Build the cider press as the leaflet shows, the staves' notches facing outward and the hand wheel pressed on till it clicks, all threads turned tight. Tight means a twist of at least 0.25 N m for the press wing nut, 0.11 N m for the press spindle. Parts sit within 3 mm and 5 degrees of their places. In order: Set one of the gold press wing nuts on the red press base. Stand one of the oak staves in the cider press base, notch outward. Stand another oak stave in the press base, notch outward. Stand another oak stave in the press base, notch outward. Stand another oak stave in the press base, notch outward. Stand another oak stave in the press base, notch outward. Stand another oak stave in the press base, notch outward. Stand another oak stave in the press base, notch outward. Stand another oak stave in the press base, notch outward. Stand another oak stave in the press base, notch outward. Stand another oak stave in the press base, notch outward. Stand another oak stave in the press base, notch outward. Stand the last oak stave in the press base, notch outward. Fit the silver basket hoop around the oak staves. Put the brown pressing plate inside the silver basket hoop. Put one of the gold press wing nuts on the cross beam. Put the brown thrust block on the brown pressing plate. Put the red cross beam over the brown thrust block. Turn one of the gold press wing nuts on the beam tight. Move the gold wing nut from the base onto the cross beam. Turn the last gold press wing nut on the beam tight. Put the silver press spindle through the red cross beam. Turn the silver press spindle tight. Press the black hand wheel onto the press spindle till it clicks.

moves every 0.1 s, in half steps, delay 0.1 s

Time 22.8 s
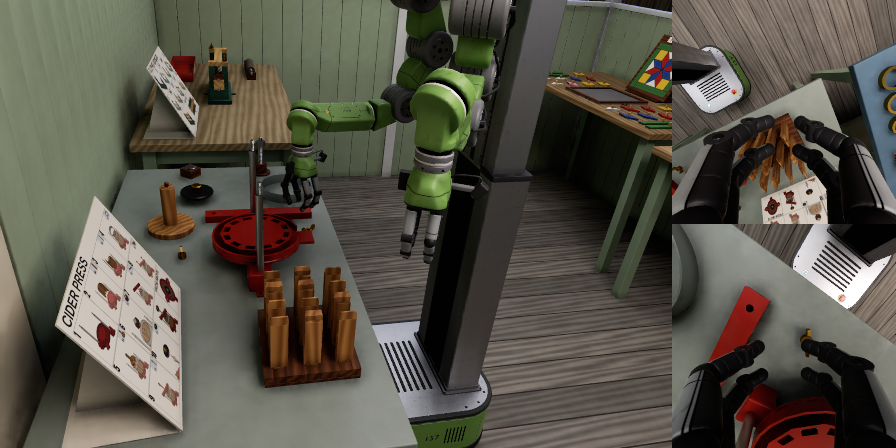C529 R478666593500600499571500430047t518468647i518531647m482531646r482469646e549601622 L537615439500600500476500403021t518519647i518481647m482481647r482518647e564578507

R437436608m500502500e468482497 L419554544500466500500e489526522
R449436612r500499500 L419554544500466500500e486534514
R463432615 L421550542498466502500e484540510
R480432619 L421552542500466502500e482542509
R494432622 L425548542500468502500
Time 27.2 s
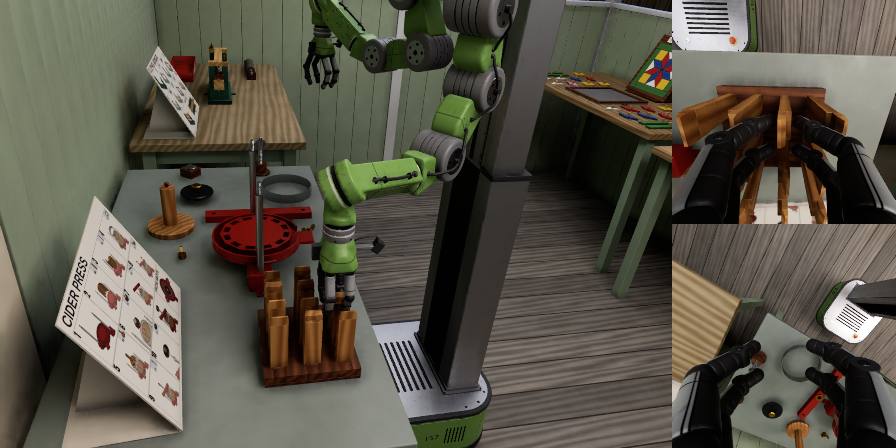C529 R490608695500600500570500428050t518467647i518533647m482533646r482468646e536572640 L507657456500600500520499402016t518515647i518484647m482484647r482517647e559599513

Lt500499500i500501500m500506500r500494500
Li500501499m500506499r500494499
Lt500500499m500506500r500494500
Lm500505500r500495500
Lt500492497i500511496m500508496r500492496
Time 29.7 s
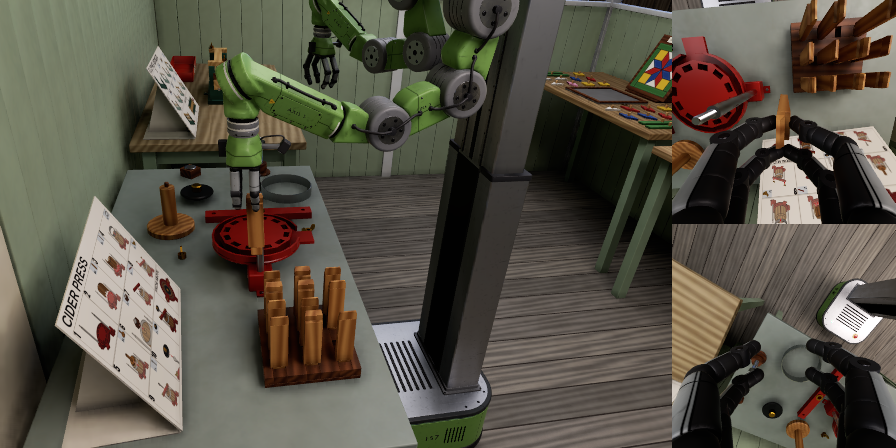C529 R490608695500600500570500428050t518467647i518533647m482533646r482468646e537572640 L457622490501600500511500401008t518511646i518487646m482495645r482505645e526583512

L457548609500512504500
L481546607502514504500
L505540590502516504500
L518532571502514502500
L523522549500510502500
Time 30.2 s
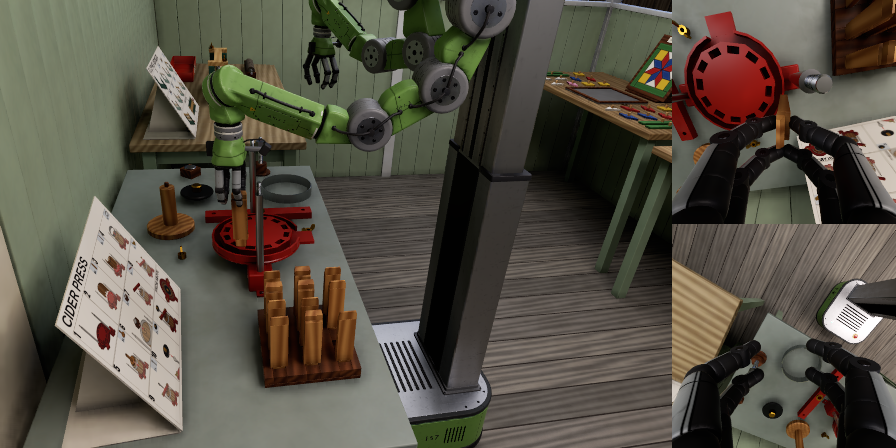C529 R490608695500600500570500428050t518467647i518533647m482533646r482468646e537572640 L447634517500600500500500400008t518511646i518487646m482495645r482505645e522588523

L519514531500508502500
L510506514
hold
L502500498502500500500
hold
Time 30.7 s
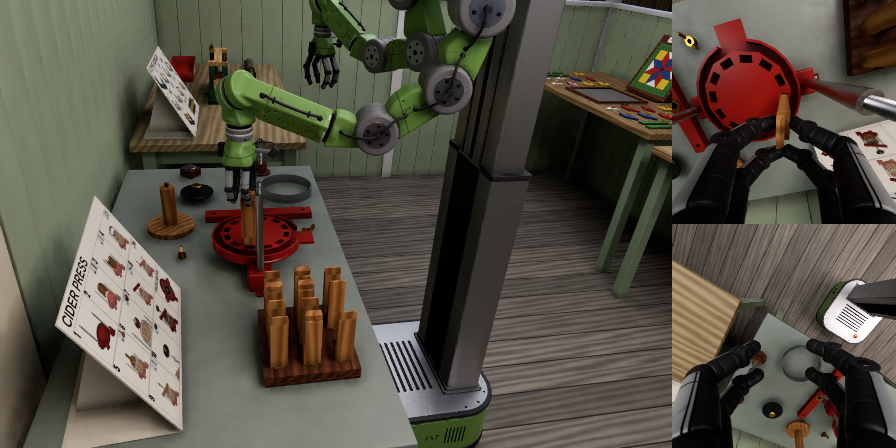C529 R490608695500600500570500428050t518467647i518533647m482533646r482468646e537572640 L450637525499600500494500400008t518511646i518487646m482495645r482505645e526591526

R504498498
hold
hold
hold
hold
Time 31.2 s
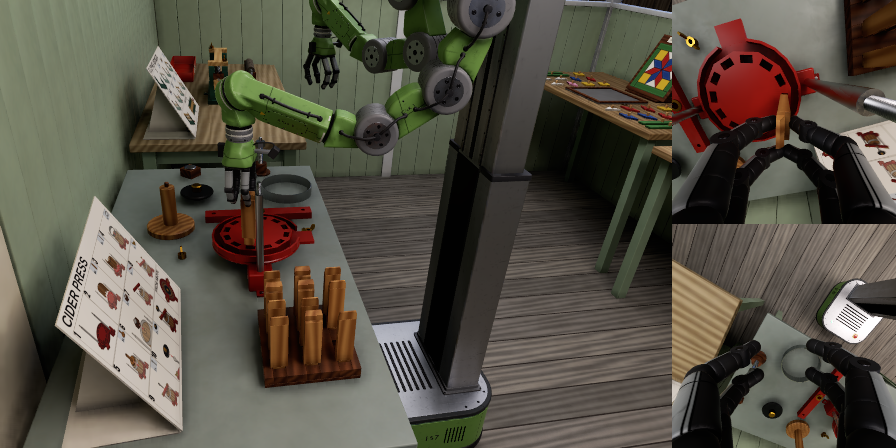C529 R490608695500600500570500428050t518467647i518533647m482533646r482468646e537572640 L450637525500600500494500400008t518511646i518487646m482495645r482505645e526591526

hold
hold
L502498498
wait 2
L504500498
L506504496500498500500
L506506494
L504506496
L504506498
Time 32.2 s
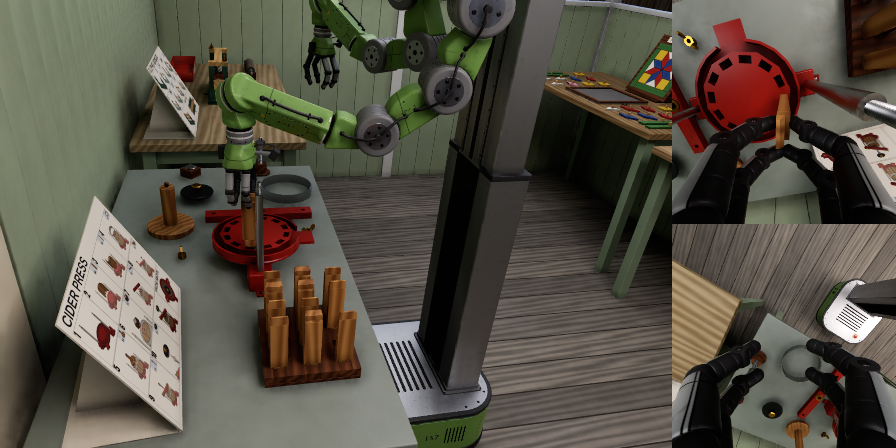C529 R490608695500600500570500428050t518467647i518533647m482533646r482468646e537572640 L450638524500600500495500400008t518511646i518487646m482495645r482505645e526591525

L502508500
L502510500
L502508500
L504510498
L504510498
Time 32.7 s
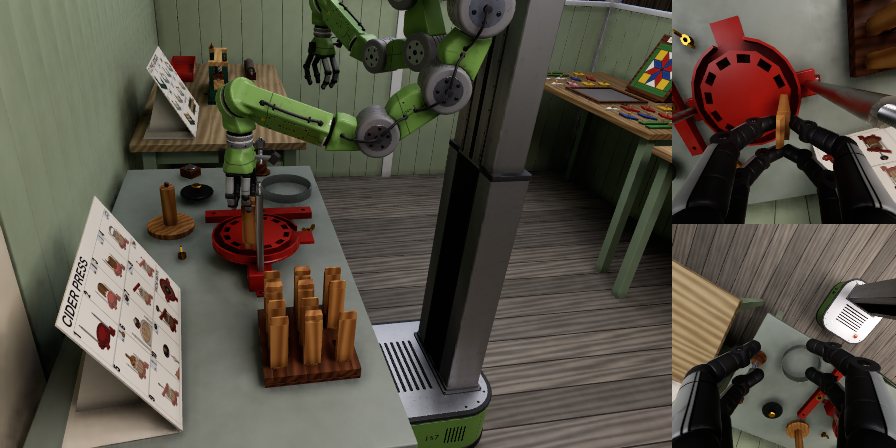C529 R490608695500600500570500428050t518467647i518533647m482533646r482468646e537572640 L450641524500600500495500400008t518511646i518487646m482495645r482505645e526592525

L502510498
L502508498
L502508498
L504510498
hold
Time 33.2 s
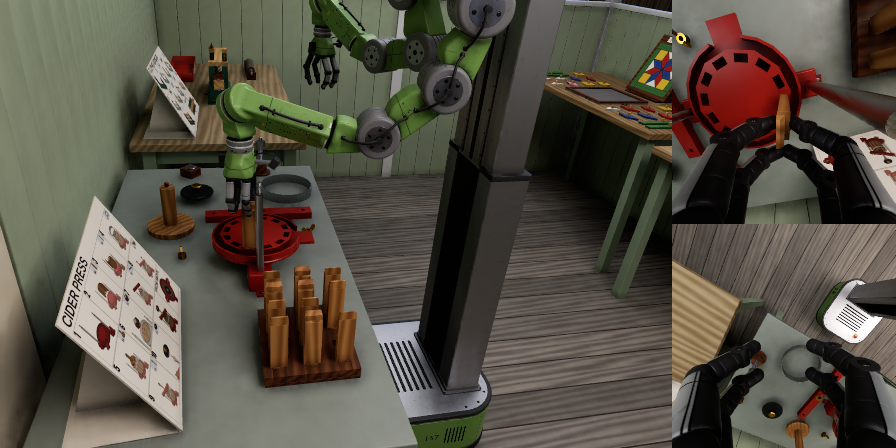C529 R490608695500600500570500428050t518467647i518533647m482533646r482468646e537572640 L450644524500600500495500400008t518511646i518487646m482495645r482505645e527592525

L502502500
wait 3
Lt500491497i500514495m500511495r500489495
L502498498t500501500i500501500m500501500r500499500
Li500499500m500499500r500501500
L504498498t500501500i500498500m500499500r500501500
L504496498t500501499m500498499r500502499
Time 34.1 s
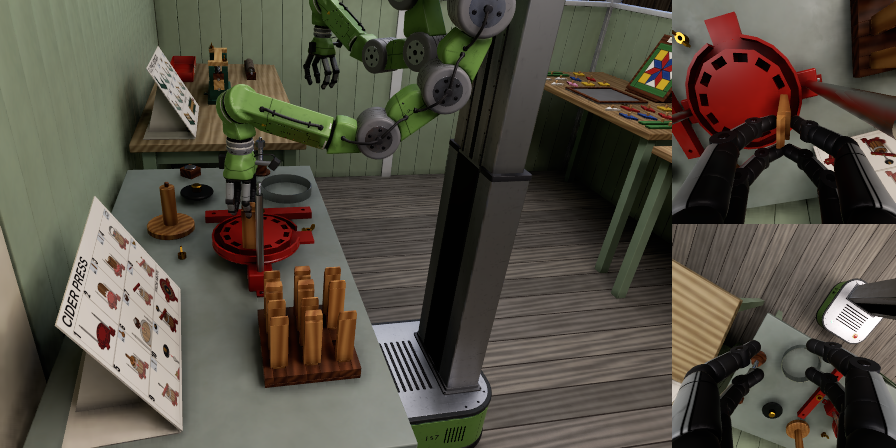C529 R490608695500600500570500428050t518467647i518533647m482533646r482468646e537572640 L450644524500600500495500400012t518513647i518485647m482493646r482507646e527593525

L502490498t500502499i500498499m500498499r500502499
L502470498t500507499i500494499m500490500r500510500
L502450498t500506500m500490501r500510501
L502442498t500503500i500497500
L498450492500498500500t500500501i500501501m500496501r500504501
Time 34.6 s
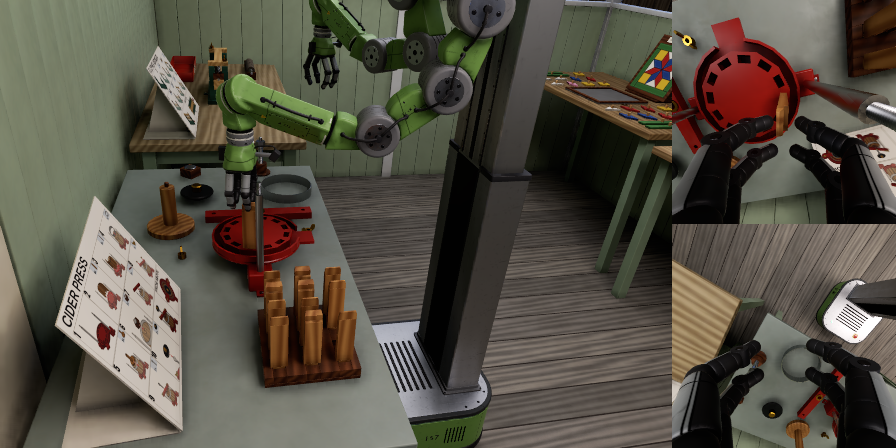C529 R490608695500600500570500428050t518467647i518533647m482533646r482468646e537572640 L450637524499600500495500400024t518519646i518480646m482484646r482516646e527591525

L487468468500494500500
L480488441500486498500i500501500
L487502406500478498500m500499500r500501500
L505510384500472500500
L532514375500470502500
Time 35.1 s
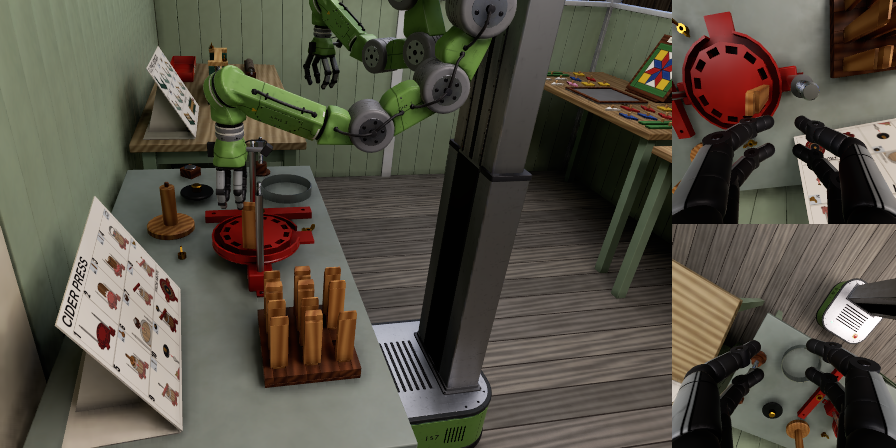C529 R490608695500600500570500428050t518467647i518533647m482533646r482468646e537572640 L447633510500600500507500400022t518519647i518481646m482482647r482519647e522587521

L558516378500472502500
L581520388498478500500
L593522399498486500500
L603524409
L608526419498500498500
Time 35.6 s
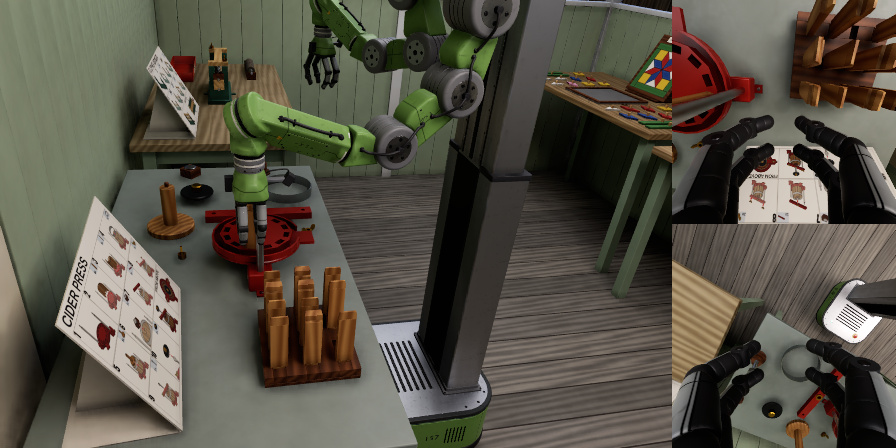C529 R490608695500600500570500428050t518467647i518533647m482533646r482468646e537572640 L464638481499600500526501403022t518519647i518481646m482481647r482519647e532592511

L606528429498506498500
L596528439500508498500
L571528456500508498500
L545532473
L522542487
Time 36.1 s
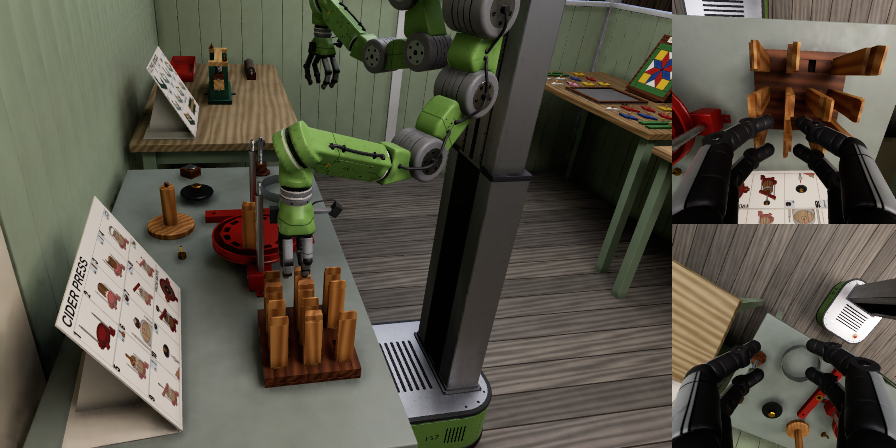C529 R490608695500600500570500428050t518467647i518533647m482533646r482468646e537572640 L487645466500600500521500402022t518519647i518481646m482481647r482519647e548598509

L508552496
L500548500
L500540500
L502522500
hold
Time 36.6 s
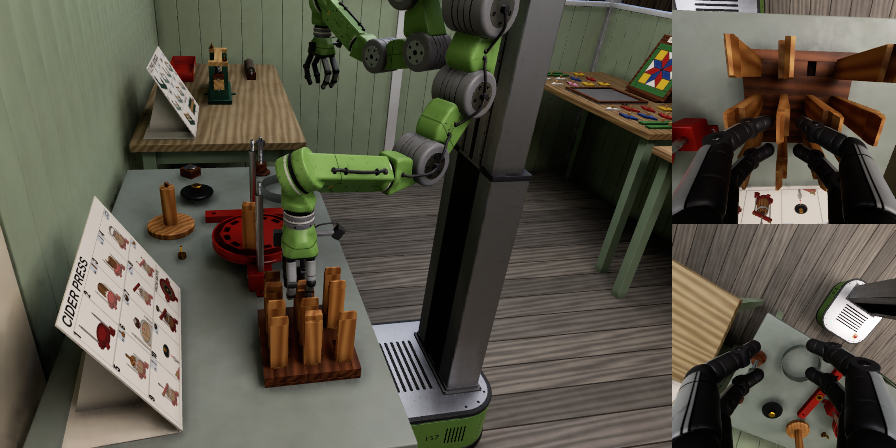C529 R490608695500600500570500428050t518467647i518533647m482533646r482468646e537572640 L488656465501600500521500402022t518519647i518481646m482481647r482519647e550601510

hold
hold
hold
Lt500496500i500502500m500503500r500497500
Lt500494500i500504500m500505500r500495500
Lt500494500i500504500m500505500
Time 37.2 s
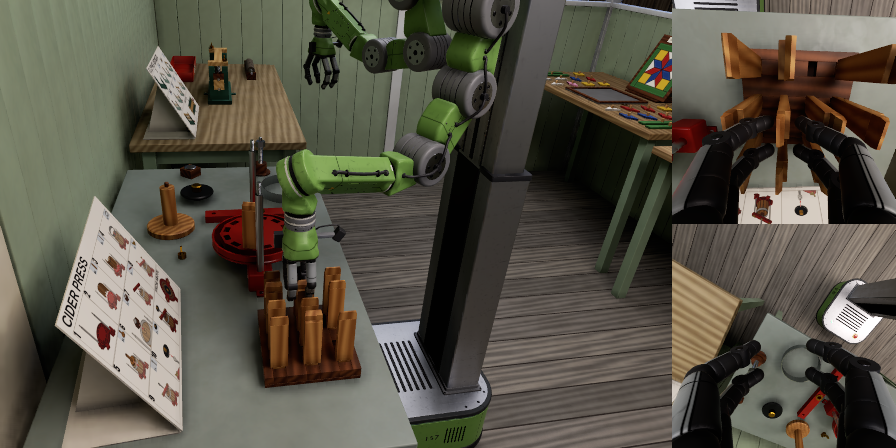C529 R490608695500600500570500428050t518467647i518533647m482533646r482468646e537572640 L488657465500600500521500402021t518518647i518481646m482482647r482519647e550601510

Lt500494500i500505500m500505500r500495500
Lt500494500i500505500m500505500r500495500
Lt500499500i500499500m500505500r500495500
Lt500500499i500500499m500505500r500495500
Li500500499m500505500r500495500
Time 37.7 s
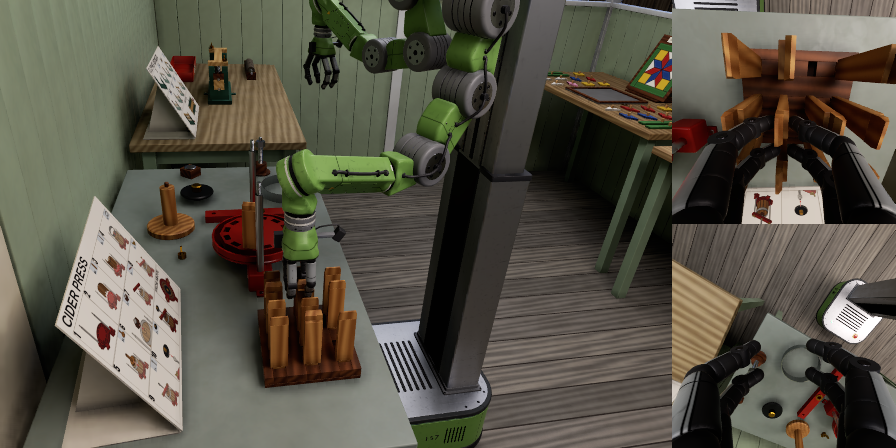C529 R490608695500600500570500428050t518467647i518533647m482533646r482468646e537572640 L488657465500600500521500402011t518511648i518484647m482489647r482511647e550601510

Lm500505500r500495500
Lt500495498i500505498m500504498r500496498
Lt500489495i500515494m500513493r500488493
Lt500484493i500523490m500521488r500480488
L502494500t500483492i500524489m500522487r500478487
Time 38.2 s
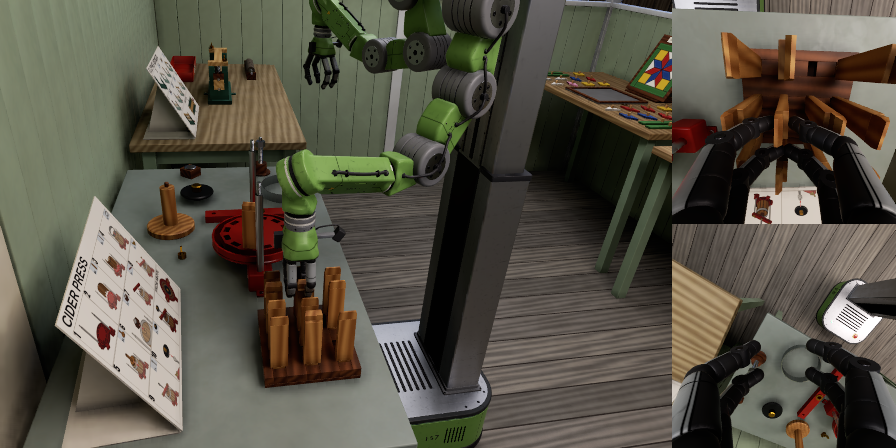C529 R490608695500600500570500428050t518467647i518533647m482533646r482468646e537572640 L488657465500600500521500402010t518510646i518485646m482494646r482506646e550601510

L502474500r500479488
L502450500
L500426502500502500500
L498410504500504500500
L492388512500508500500
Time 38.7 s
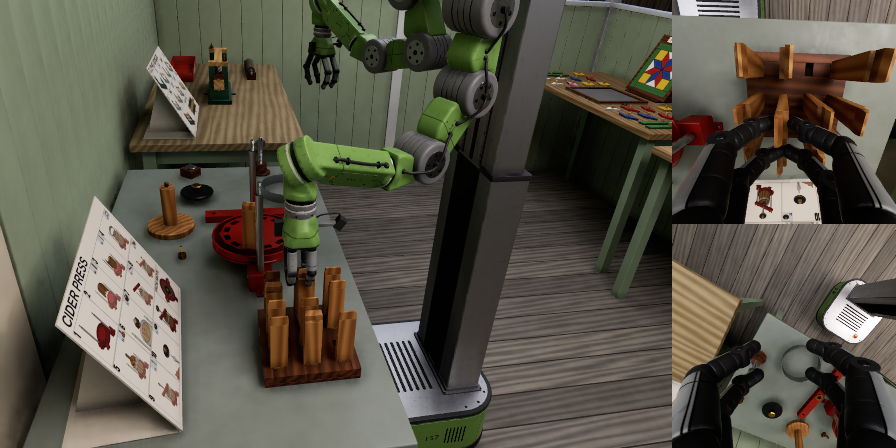C529 R490608695500600500570500428050t518467647i518533647m482533646r482468646e537572640 L488648465500600500521500402008t518509646i518485646m482495645r482505645e549599510

L483374521500514500500
L465378535502522500500
L447398548502528498500
L426426562500532498500
L408456573500534500500
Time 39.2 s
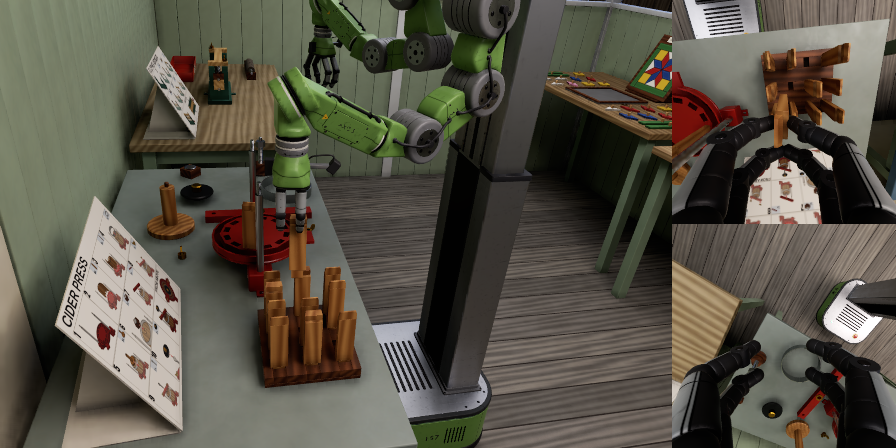C529 R490608695500600500570500428050t518467647i518533647m482533646r482468646e537572640 L482620471500600500506500400008t518509646i518485646m482495645r482505645e543586509

L398484581502534500500
L397506587502534500500
L401524593500532502500
L407536597500530502500
L417544603500530504500
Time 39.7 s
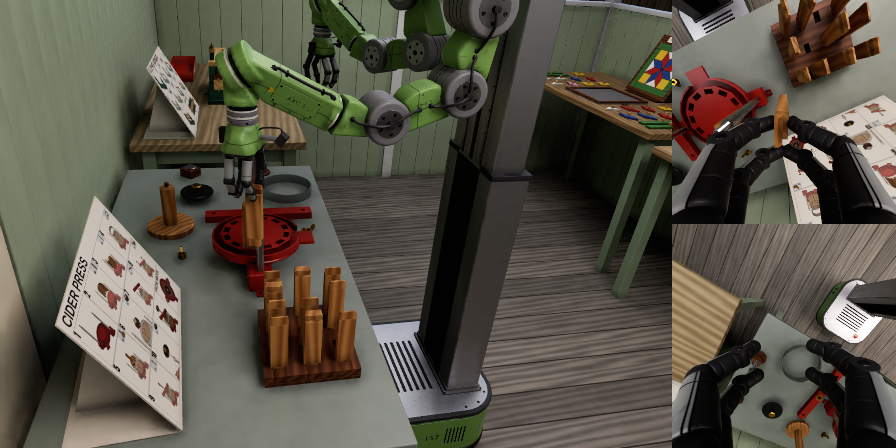C529 R490608695500600500570500428050t518467647i518533647m482533646r482468646e537572640 L456617492501600499477500403008t518509646i518485646m482495645r482505645e526580513

L427550604502530504500
L445554604502530504500
L463554599500526504500
L485550587500520504500
L500542570502516504500
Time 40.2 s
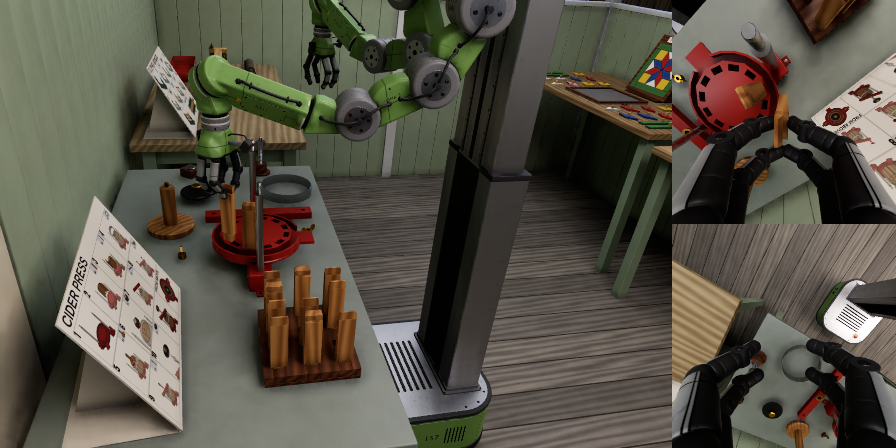C529 R490608695500600500570500428050t518467647i518533647m482533646r482468646e537572640 L439630518501600499453500412008t518509646i518485646m482495645r482505645e514582523

L509528548502510504500
L513518530502506502500
L510508514
L506504504
hold
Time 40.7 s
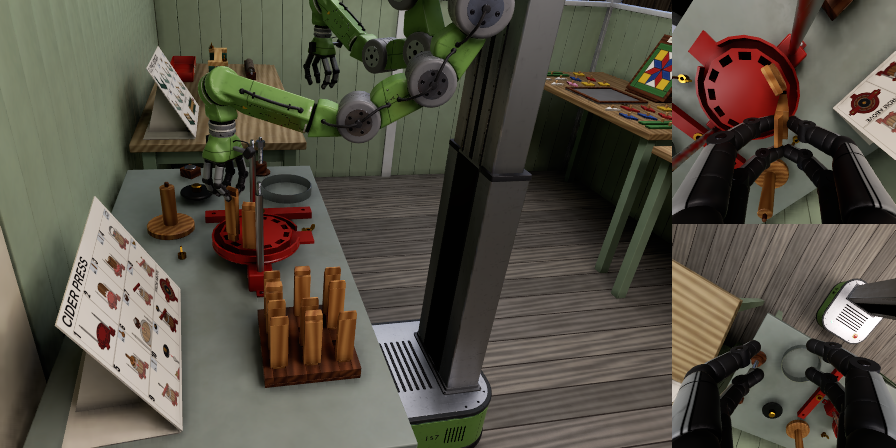C529 R490608695500600500570500428050t518467647i518533647m482533646r482468646e537572640 L440637531500600500445500416008t518509646i518485646m482495645r482505645e516585528

hold
hold
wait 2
L504498498
L506500496
L510502492
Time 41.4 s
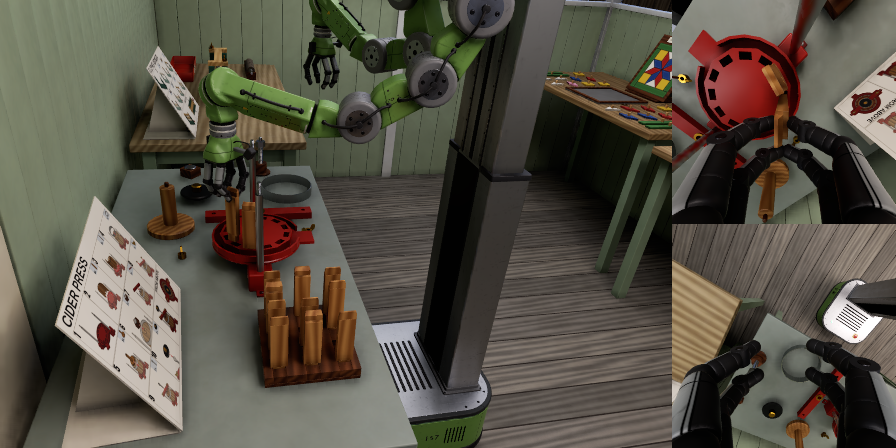C529 R490608695500600500570500428050t518467647i518533647m482533646r482468646e537572640 L440637531500600500445500416008t518509646i518485646m482495645r482505645e517585528

L510502492
L508502494
L504502496
L504506498
L502508498
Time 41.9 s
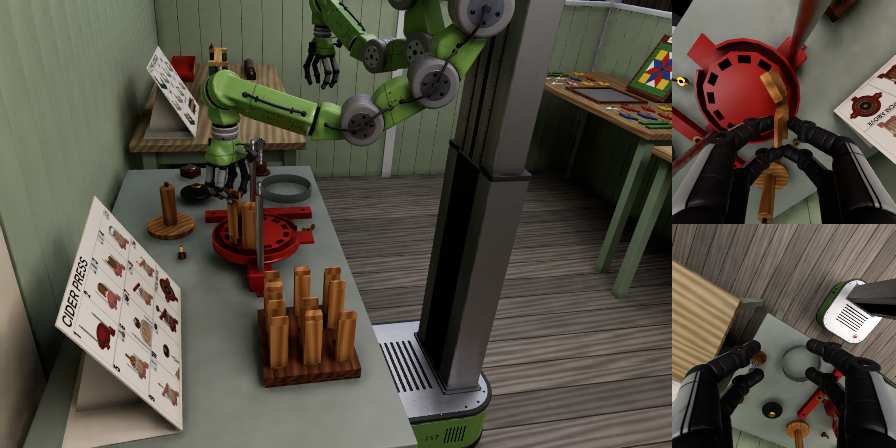C529 R490608695500600500570500428050t518467647i518533647m482533646r482468646e537572640 L441638529500600500445500416008t518509646i518485646m482495645r482505645e518586528

L504510498
L502508498
L502508498
L502508498
L504508500
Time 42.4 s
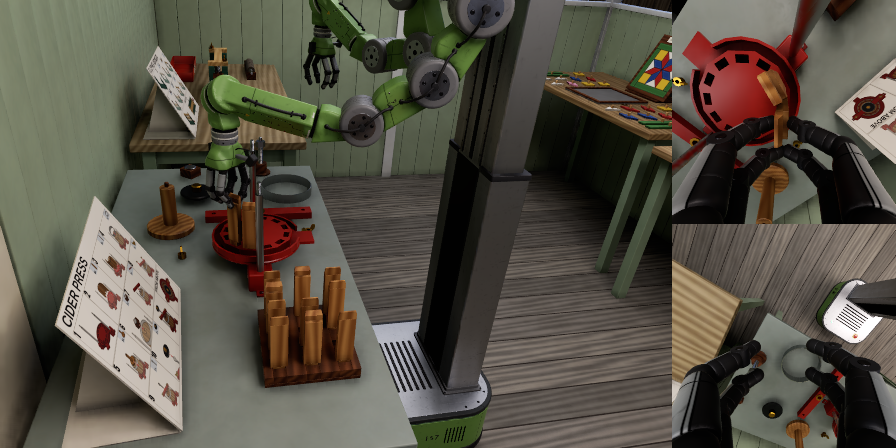C529 R490608695500600500570500428050t518467647i518533647m482533646r482468646e537572640 L441641529500600500445500416008t518509646i518485646m482495645r482505645e518587528

L504508500
L502510498
L502510498
L502506498
hold
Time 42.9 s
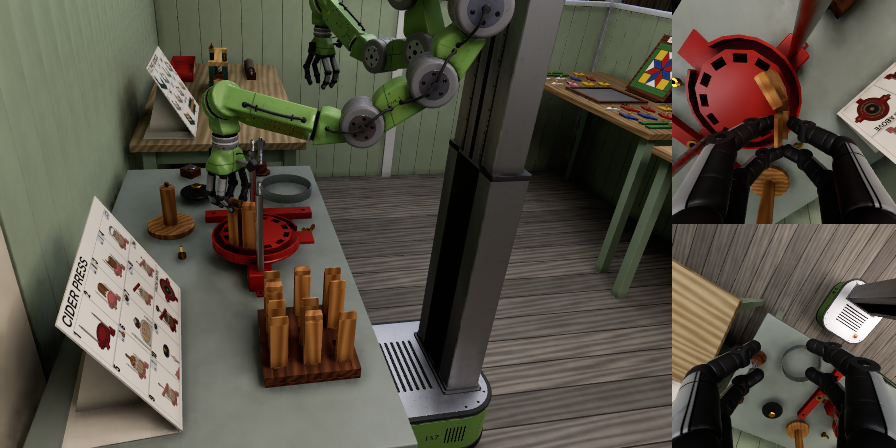C529 R490608695500600500570500428050t518467647i518533647m482533646r482468646e537572640 L441644529500600500445500416008t518509646i518485646m482495645r482505645e518587528

hold
Lt500488495i500518493m500516492r500484492
Lt500496499i500507498m500506498r500494498
L502498500t500501500i500499500m500499500r500501500
L502496500i500499500r500501500
Lt500501499i500498499m500499499r500502499
L502492498t500502499i500498499m500498499r500502499
L502468498t500506500i500495500m500493500r500507500
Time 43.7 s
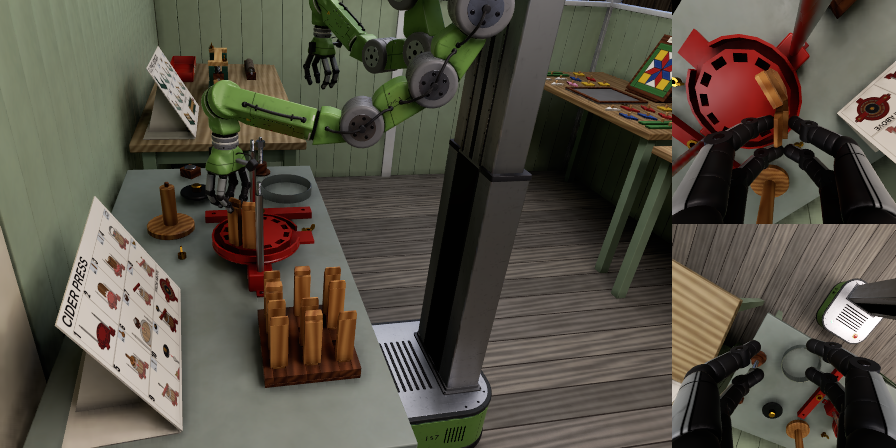C529 R490608695500600500570500428050t518467647i518533647m482533646r482468646e537572640 L441644530500600500445500416013t518512646i518483646m482493645r482508645e518587528

L504444498t500507501i500494501m500489501r500509501
L502440494i500496501r500508501
L502452486500508500500i500499501m500494501r500505501
L497472454500528500500i500502500
L496492420500550498500i500504500r500502500
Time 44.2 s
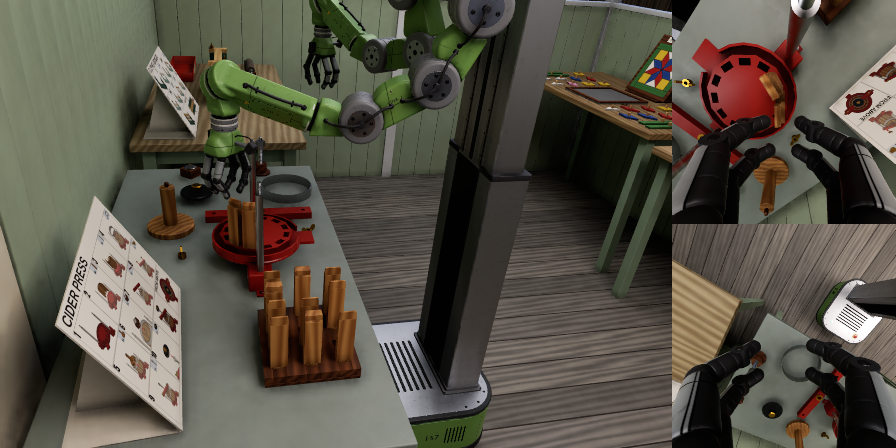C529 R490608695500600500570500428050t518467647i518533647m482533646r482468646e537572640 L441632528499600500442499419025t518519647i518478647m482482646r482517646e517585527

L505506386500574498500i500503500m500499500
L520514365500590500500r500501500
L540518357500598502500
L556518360498600500500
L568518368498598500500
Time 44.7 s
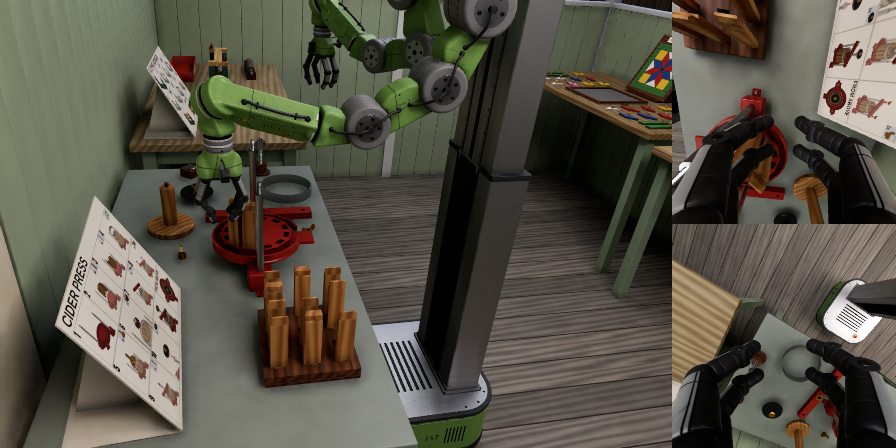C529 R490608695500600500570500428050t518467647i518533647m482533646r482468646e537572640 L445635497500600501403500476022t518519647i518481647m482481646r482519646e519583515

L574518374498596500500
L580518378498596500500
L586516379498596500500
L591516383500594500500
L593518385500594500500
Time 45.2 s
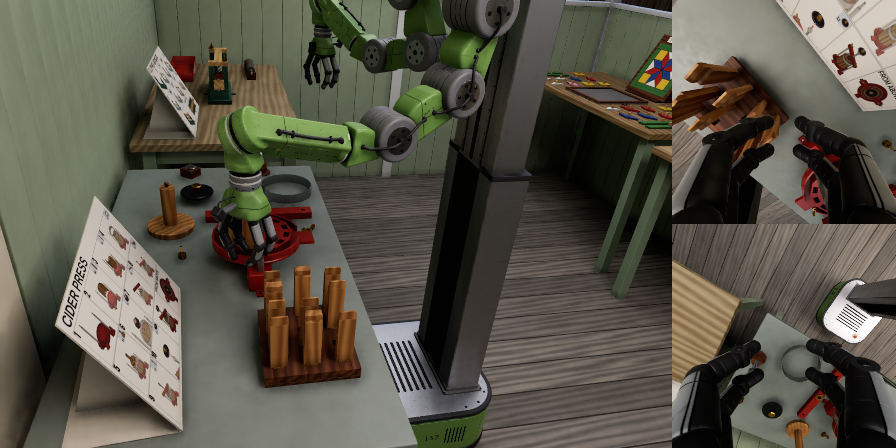C529 R490608695500600500570500428050t518467647i518533647m482533646r482468646e537572640 L465640465500600500418499557022t518519647i518481647m482481646r482519646e530586504

L589518391498590500500
L583516399498584500500
L566520424498566500500
L544524449498544500500
L523538477498522498500
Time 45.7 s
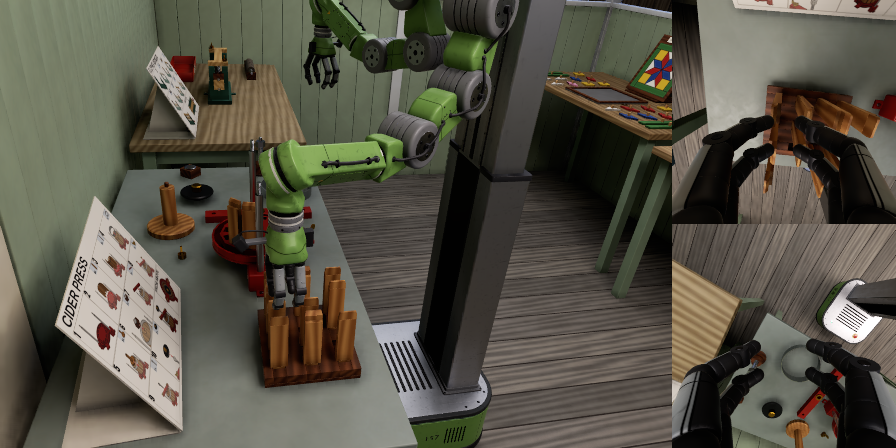C529 R490608695500600500570500428050t518467647i518533647m482533646r482468646e537572640 L484645441499600501474499596022t518519647i518481647m482481646r482519646e539585495

L508548494
L502552502498502500500
L500542500
L502524500
hold
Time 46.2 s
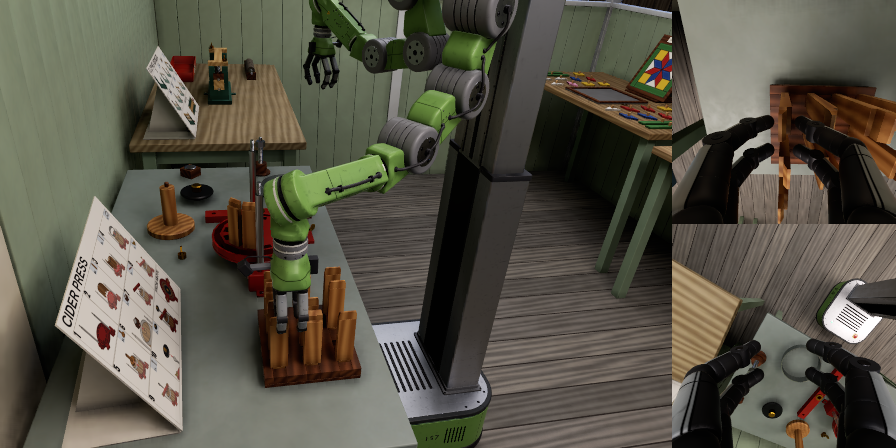C529 R490608695500600500570500428050t518467647i518533647m482533646r482468646e537572640 L486656438500600500480500598022t518519647i518481647m482481646r482519646e540587494

hold
hold
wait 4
L502498502
hold
hold
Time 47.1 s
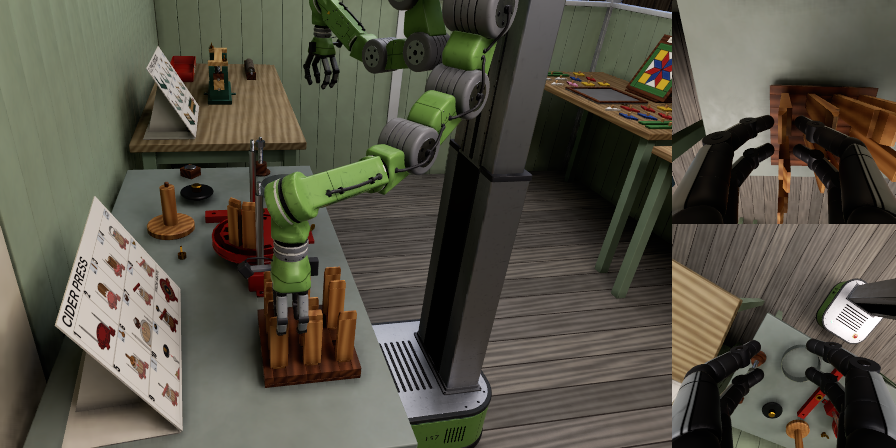C529 R490608695500600500570500428050t518467647i518533647m482533646r482468646e537572640 L486657439500600500480500598022t518519647i518481647m482481646r482519646e540588494

hold
L500500502
Lt500497500i500503500m500503500r500498500
L502500502t500494500i500505500m500505500r500496500
Li500505500r500496500
Lt500494500i500505500m500505500r500496500
Lt500494500i500505500m500505500r500496500
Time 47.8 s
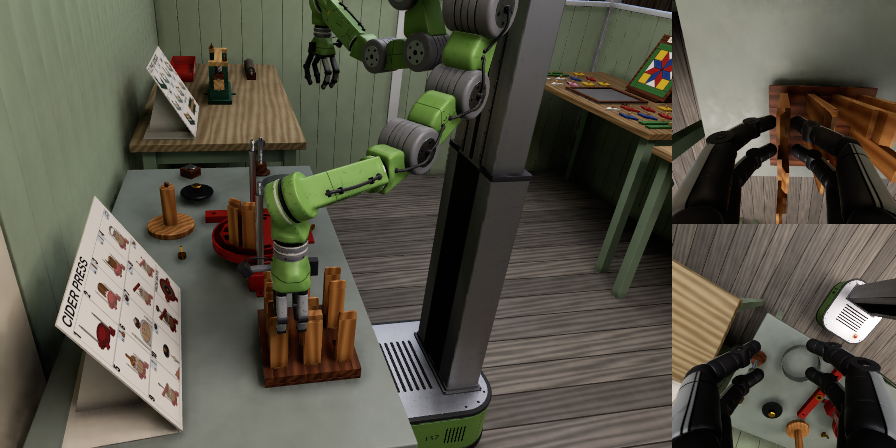C529 R490608695500600500570500428050t518467647i518533647m482533646r482468646e537572640 L486657439500600500480500598013t518514647i518485647m482485647r482516646e540588494

Lt500500499i500500499m500505500r500496500
Li500500499m500505500r500496500
Lm500505500r500496500
Lm500505500r500495500
Lm500504500r500495500
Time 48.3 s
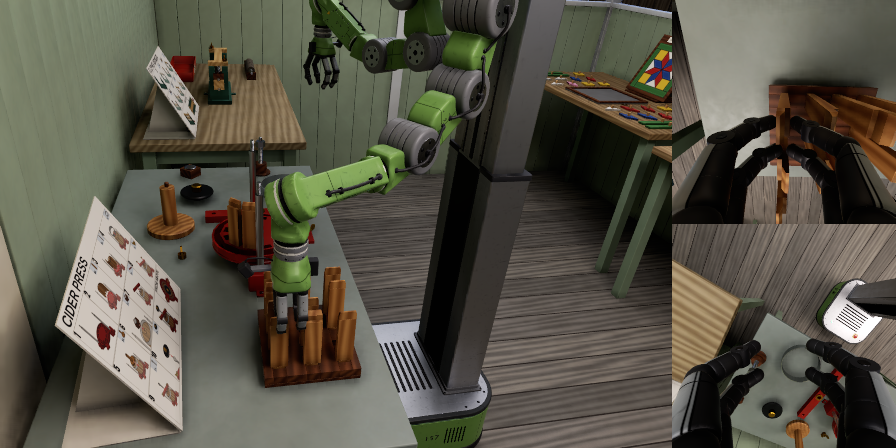C529 R490608695500600500570500428050t518467647i518533647m482533646r482468646e537572640 L486657439500600500480500598013t518514646i518485647m482492647r482510646e540588494

Lr500495500
Lt500497499i500506498m500506497r500495498
Lt500490496i500515494m500515492r500486493
Lt500484493i500523489m500523486r500479487
L502494500t500484493i500523489m500524486r500478487
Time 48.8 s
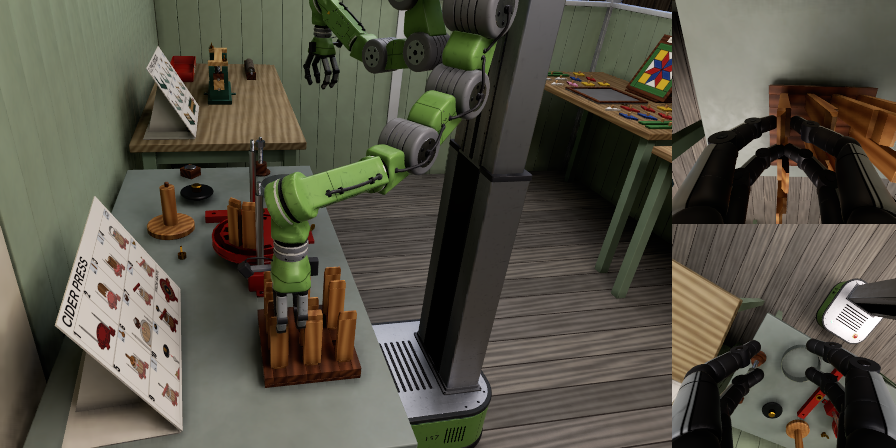C529 R490608695500600500570500428050t518467647i518533647m482533646r482468646e537572640 L486657439500600500480500598010t518513646i518487646m482495646r482506646e540588494

L502474500r500478487
L500454500
L496448502500498500500
L484456504502492500500
L452464511502476500500
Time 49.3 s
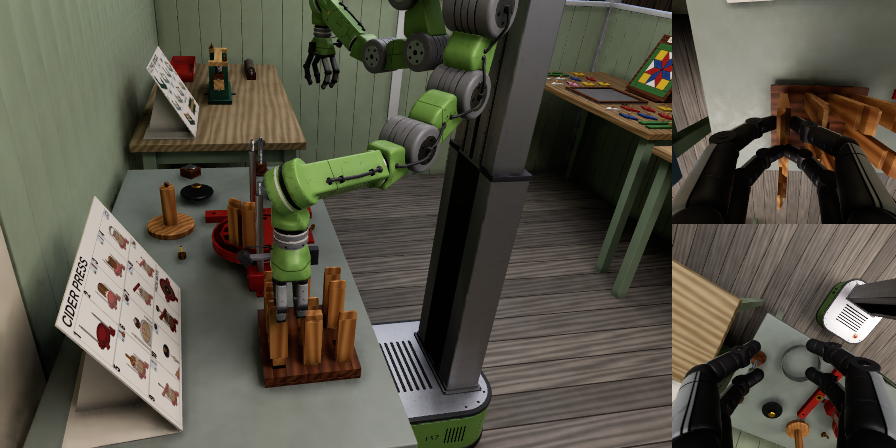C529 R490608695500600500570500428050t518467647i518533647m482533646r482468646e537572640 L486650439499600499479501598008t518512646i518487646m482496646r482506646e540586494

L421470524500460498500
L402474555500448498500
L401476585500440500500
L411476607500438502500
L422474618500440502500
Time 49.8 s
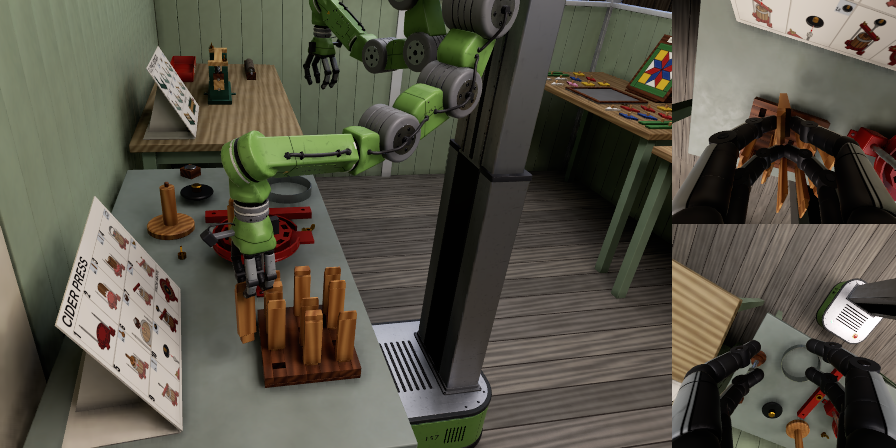C529 R490608695500600500570500428050t518467647i518533647m482533646r482468646e537572640 L466643449501600500446501584008t518512646i518487646m482496646r482506646e528581495

L432476624500442502500
L436478626500444500500
L438480626502444500500
L438480628502444502500
L442482630500444502500
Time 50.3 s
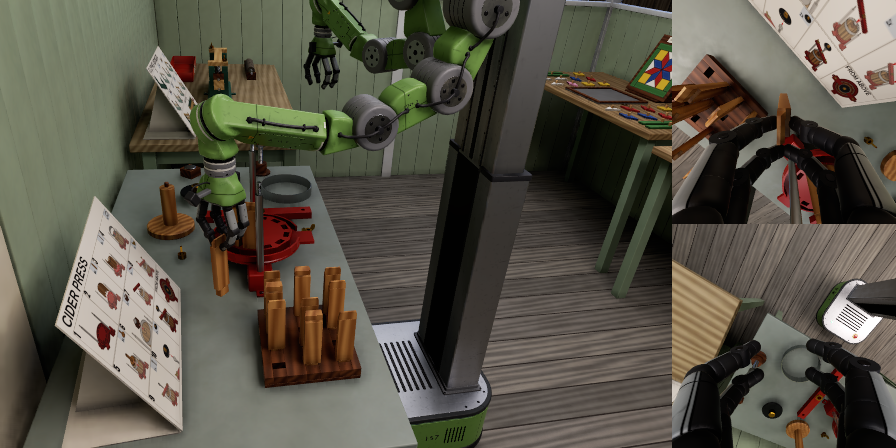C529 R490608695500600500570500428050t518467647i518533647m482533646r482468646e537572640 L446637484501600500409501542008t518512646i518487646m482496646r482506646e518580510

L446484632500444500500
L450484634502442500500
L456488633502442502500
L466494631502442502500
L478500621500444502500
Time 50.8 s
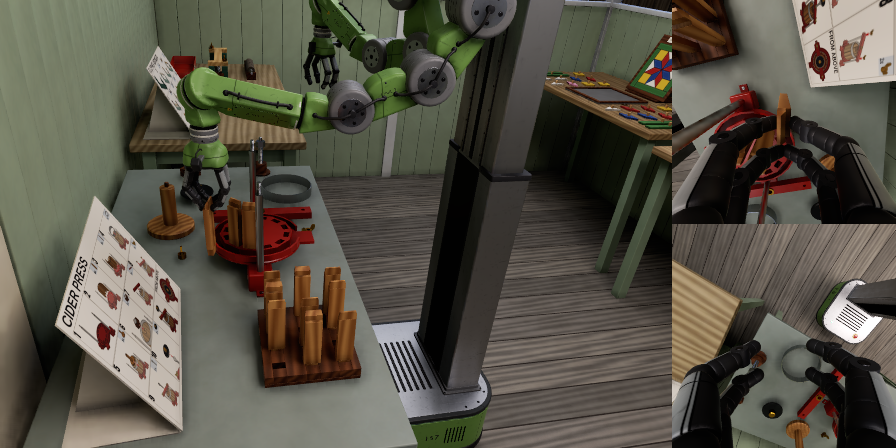C529 R490608695500600500570500428050t518467647i518533647m482533646r482468646e537572640 L433634515501600500400501498008t518512646i518487646m482496646r482506646e510577521

L499506602502448500500
L516514578502456500500
L525516549502468502500
L525512527500480502500
L518504509
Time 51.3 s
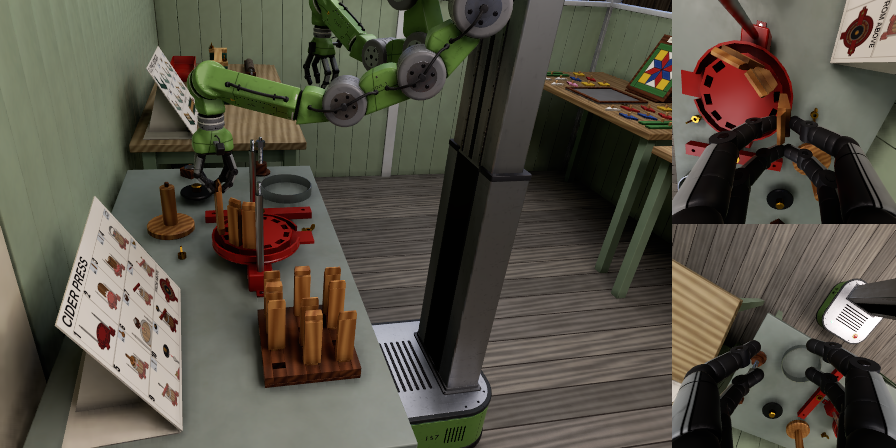C529 R490608695500600500570500428050t518467647i518533647m482533646r482468646e537572640 L433636539500600500409500459008t518512646i518487646m482496646r482506646e510578532

hold
hold
hold
L502500498t500484493
hold
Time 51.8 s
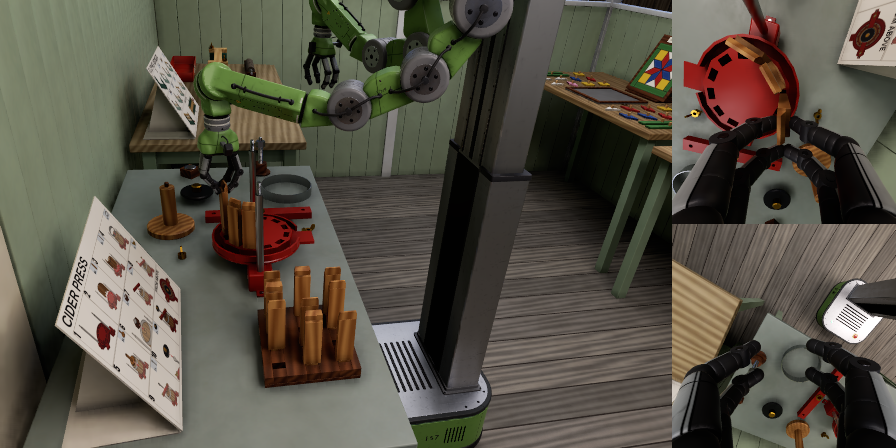C529 R490608695500600500570500428050t518467647i518533647m482533646r482468646e537572640 L434637540500600500411500455008t518512646i518487646m482496646r482506646e511580533

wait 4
L504498498
hold
hold
hold
L504498496
L504500494
L506500492
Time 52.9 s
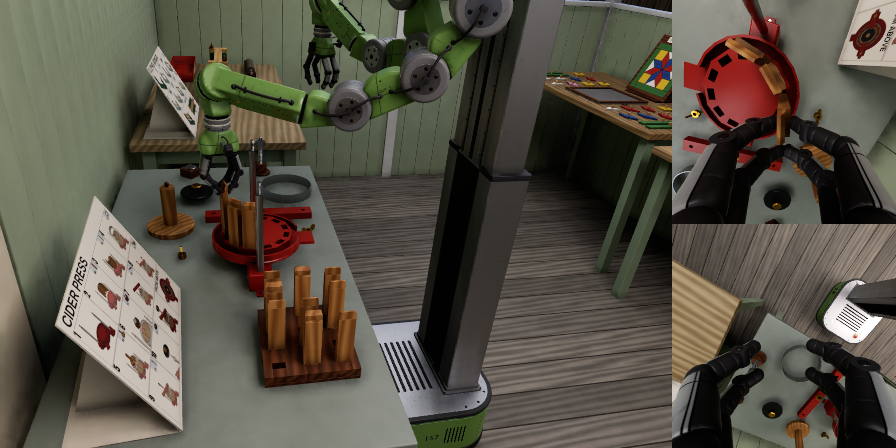C529 R490608695500600500570500428050t518467647i518533647m482533646r482468646e537572640 L435637540500600500411500455008t518511646i518487646m482496646r482506646e512580532

L506502492
L506502492500498500500
L504504496
L504504498
L502508500
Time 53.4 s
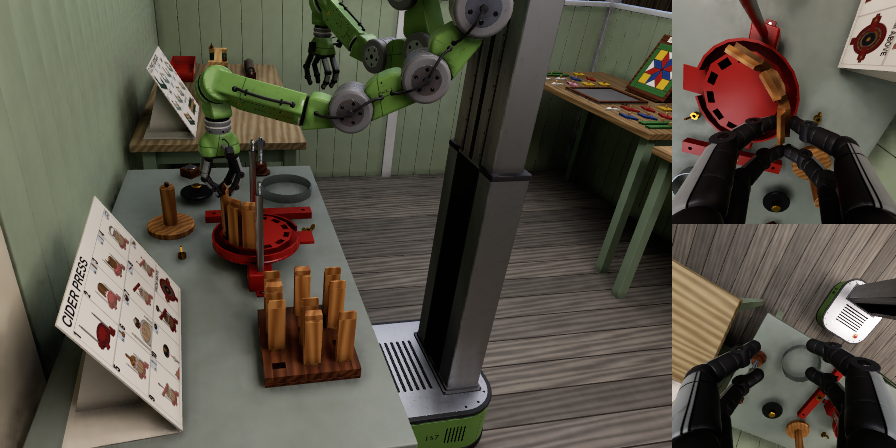C529 R490608695500600500570500428050t518467647i518533647m482533646r482468646e537572640 L435638539500600500411500454008t518511646i518487646m482496646r482506646e512581532

L502508498
L502508498
L502508498
L504510500
L504510498
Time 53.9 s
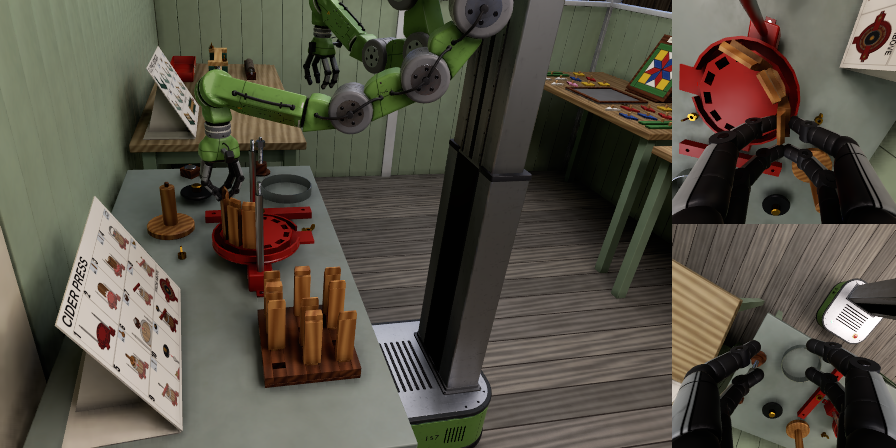C529 R490608695500600500570500428050t518467647i518533647m482533646r482468646e537572640 L435641539500600500411500454008t518511646i518487646m482496646r482506646e512581532

L504508498
L502508498
L502508500
L502508500
hold
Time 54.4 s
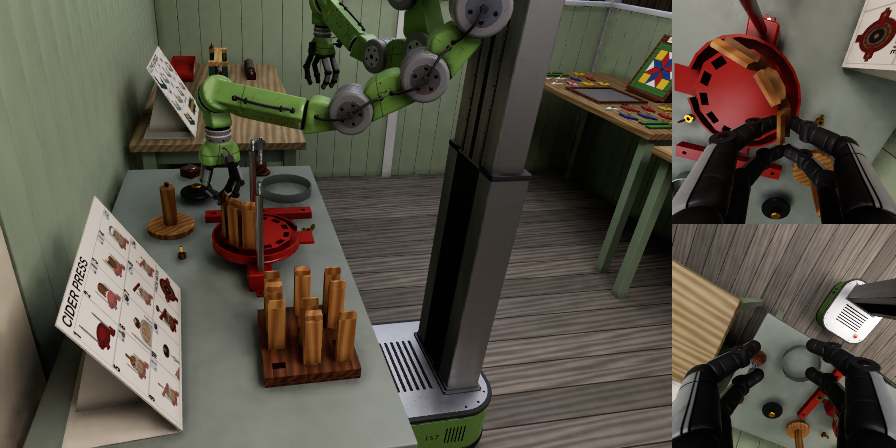C529 R490608695500600500570500428050t518467647i518533647m482533646r482468646e537572640 L435644539500600500411500454008t518511646i518487646m482496646r482506646e512582532

L504500498
hold
hold
Lt500492496i500511495m500512494r500488494
L502498498t500501500i500501500m500501500r500499500
L502496498i500499500m500499500r500501500
